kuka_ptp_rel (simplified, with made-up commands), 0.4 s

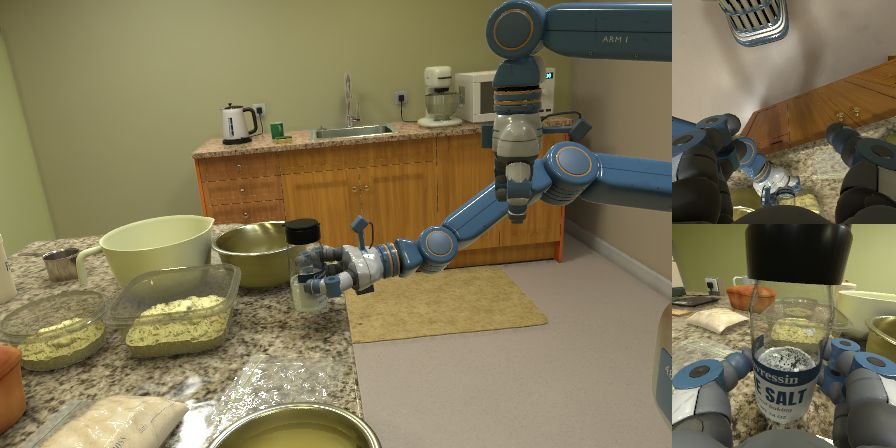R joints -5 73 24 54 -4 -24 51, 814 68 998, 94 34 -5, 34 -94 0, 53, tips 0 -36 115, 15 40 117, -16 39 117. L joints -6 29 20 64 -28 97 -75, 503 130 1140, 0 0 -100, 15 99 0, 78, tips 0 51 116, 15 -50 118, -15 -50 118. Torso joints 89. Camera 651 841 1338, 14 -94 -30, -99 -12 -8

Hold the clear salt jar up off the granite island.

R: PTP_REL {A1 17.35, A2 -9.15, A3 15.22, A4 27.06, A5 -25.74, A6 0.76, A7 9.40}
R: GRIP(37.8)
L: PTP_REL {A1 -0.47, A2 2.69, A3 4.60, A4 -3.30, A5 -2.80, A6 2.47, A7 -23.33}
L: GRIP(78.7)
